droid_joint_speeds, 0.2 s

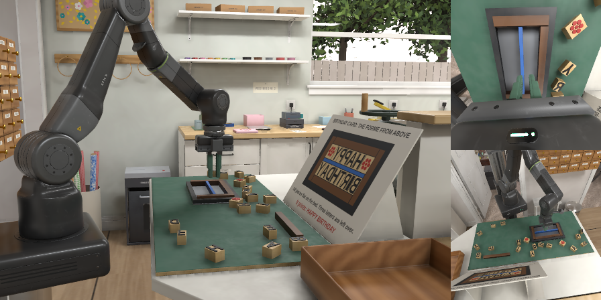R joints -18 38 88 0 54 -58, 541 90 77, 0 0 -100, 97 -23 0, 13. Torso joints 482. Camera -27 -1054 355, 46 87 -16, 88 -47 0

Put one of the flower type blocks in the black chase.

[-0.06, 0.32, -0.75, 0.00, 0.42, -0.97, 0.58, 0.000]
